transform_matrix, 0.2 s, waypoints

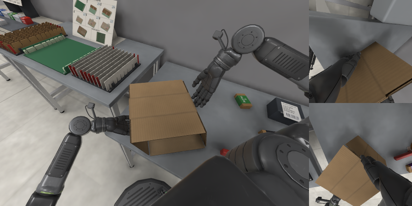R 320 -332 247, 33 83 -45, -16 -42 -89, 30, tips 55 104 74, 27 143 96, 4 155 101, -17 144 99, -40 123 85. L 384 -162 112, -24 -91 34, 9 32 94, 28, tips 56 -104 74, 26 -141 100, 5 -153 103, -18 -145 97, -40 -123 85. Base. Head -32 46. Camera 102 -45 562, 52 -37 -77, -53 -85 5
right matrix: 0.931 -0.162 0.327 0.320 -0.364 -0.417 0.833 -0.332 0.002 -0.895 -0.447 0.247; gripper: 0.030; thumb: 0.055 0.104 0.074; index: 0.027 0.143 0.096; middle: 0.004 0.155 0.101; ring: -0.017 0.144 0.099; little: -0.040 0.123 0.085
left matrix: 0.968 0.089 -0.237 0.384 -0.253 0.323 -0.912 -0.162 -0.004 0.942 0.335 0.112; gripper: 0.028; thumb: 0.056 -0.104 0.074; index: 0.026 -0.141 0.100; middle: 0.005 -0.153 0.103; ring: -0.018 -0.145 0.097; little: -0.040 -0.123 0.085
base: 0.000 0.000 0.000
head: -0.560 0.803

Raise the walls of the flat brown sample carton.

right matrix: 0.931 -0.161 0.328 0.341 -0.365 -0.413 0.835 -0.282 0.001 -0.897 -0.443 0.225; index: 0.027 0.143 0.097; middle: 0.003 0.151 0.104
left matrix: 0.967 0.117 -0.225 0.388 -0.254 0.423 -0.870 -0.148 -0.006 0.899 0.439 0.105; gripper: 0.034; index: 0.026 -0.144 0.096; middle: 0.005 -0.164 0.086
head: -0.558 0.803
